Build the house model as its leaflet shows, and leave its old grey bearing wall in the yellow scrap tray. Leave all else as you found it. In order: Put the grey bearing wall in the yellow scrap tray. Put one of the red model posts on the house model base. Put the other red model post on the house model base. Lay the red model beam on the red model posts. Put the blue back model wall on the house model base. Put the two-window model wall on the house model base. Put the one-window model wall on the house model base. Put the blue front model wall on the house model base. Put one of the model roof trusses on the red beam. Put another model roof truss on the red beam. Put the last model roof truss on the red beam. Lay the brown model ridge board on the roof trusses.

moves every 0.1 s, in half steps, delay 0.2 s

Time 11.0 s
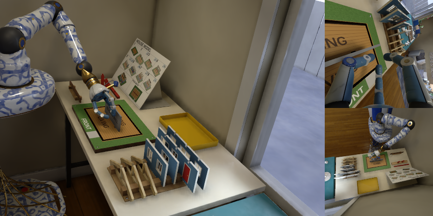C528 R467674554561554442462455419025t500480646i518511646m482511646e384588635

R486504522530536489500e586398395
R488502545543548491500e563402391
R496492561547550490500e541410394
R505478568546548492500t500494501e523422398
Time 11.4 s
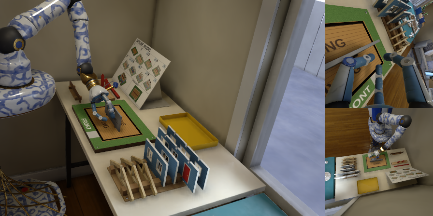C528 R465675555554558439445470422024t500482646i518511646m482511646e408566616

R505468562543544495500t500495501e512434407
R505462551535536496500t500495502e502446423
R505462545528528496500t500494502e495458438
R506468534523520498500t500499500e492468454
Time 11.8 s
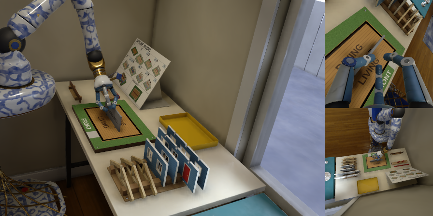C528 R465670568539574445420497440025t500480646i518511646m482511646e414549595

R504478522516514498500t500501499e494480470
R502490512
R502496506t500502500
hold
